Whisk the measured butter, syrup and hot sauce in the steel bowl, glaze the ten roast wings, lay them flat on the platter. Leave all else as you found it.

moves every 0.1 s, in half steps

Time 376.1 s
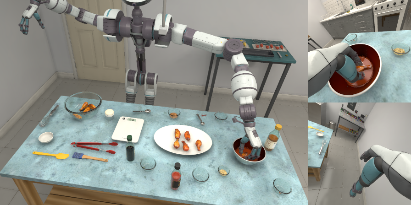C537 R290650664500600500446500416119t521486652i530630654m506630655e351656768 L645753466479597487446500584026t522467653i530424654m506418655e638653600

L496494499t500489498
L498486498i500505499
L498476498505500491500t500490498i500504499
L495468497515500478500t500492498e494482489
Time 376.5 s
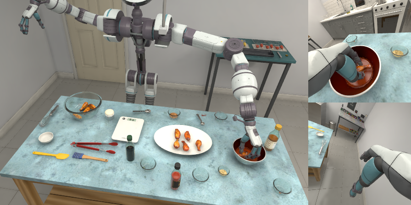C537 R290650664500600500446500416119t521486652i530630654m506630655e351656768 L644750466481598488446500584025t522467653i530424655m505418656e639653601

L496452499523500464500t500491498
L500430500526500458500t500490498i500505499
L505426503526500458500t500489498m501506498
L506432503523500462500t500488497i500506498
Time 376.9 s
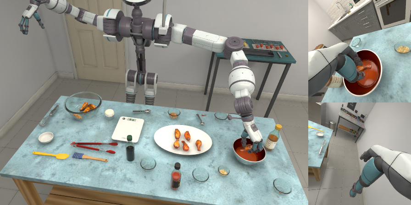C537 R289650664500600500446500416119t521486652i530630654m506630655e351656768 L646737467508600504446500584025t522467654i530424655m506418656e637649597

L506454501517500475500
L506478501510500488500m500507497
Lt500490498i499504499m500506498
L500500500t500491498i499503499
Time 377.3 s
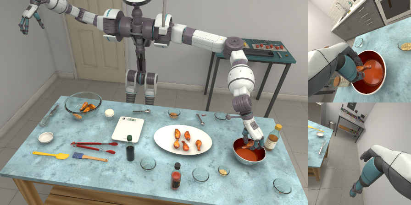C537 R290650664500600500446500416119t521486652i530630654m506630655e351656768 L647733467516598511446499584025t522467653i530424654m506419656e636648595

L500498500500500498500
hold
hold
L479496511500516502500
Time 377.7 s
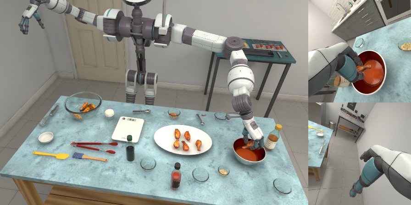C537 R289650664500600500446500416119t521486652i530630654m506630655e351656768 L647733467516598510446500584025t522467653i530424654m506419656e636648595

L461490522503534504500
L444482532503550506500
L439478537503556506500t500490498i500504499
L433476538503560508500t500489498i500505499
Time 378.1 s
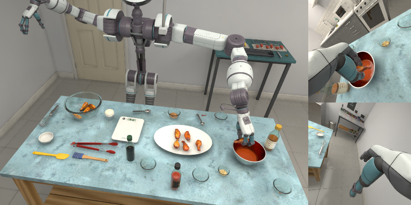C537 R290650664500600500446500416119t521486652i530630654m506630655e351656768 L636729473517598506478497597025t522467653i530424654m506419656e641647604

L433478538505560507500t501488498
L432478536505562507500
L432480536505562507500i500506498
L433482538505560507500t500489497
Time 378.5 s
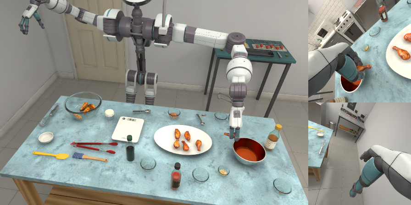C537 R289650664500600500446500416119t521486652i530630654m506630655e351656768 L622726481516599503520494598025t522467654i530424655m506419656e644646612

L431486538505560507500
L431494538507560505500
L432502536506562503500
L432514536506562503500
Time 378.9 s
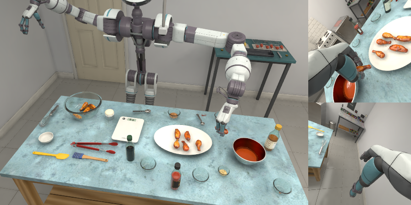C537 R289650664500600500446500416119t521486652i530630654m506630655e351656768 L608725488515599500558491581025t522467653i530424654m506419656e645646614

L432522536508560503500
L434530535508560501500
L434532533508562501500e487498467
L436534535508562499500e485496462
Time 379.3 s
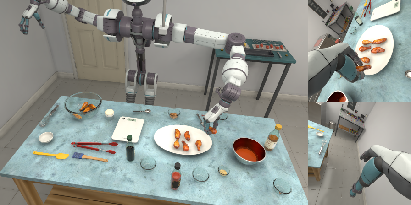C537 R290650664500600500446500416119t521486652i530630654m506630655e351656768 L595731495515599498586488549025t522467653i530424654m506419656e643647610

L436530533508560499500
L436538535508560499500
L438540533508558501500
L451550525506546501500
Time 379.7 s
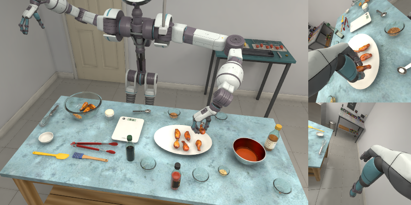C537 R289650664500600500446500416119t521486652i530630654m506630655e351656768 L583738501515599496598485511025t522467653i530424654m506419656e640647602

L466558517504532499500
L482562513502518500500
L491552505502508500500t500491498i500503499
L498532502
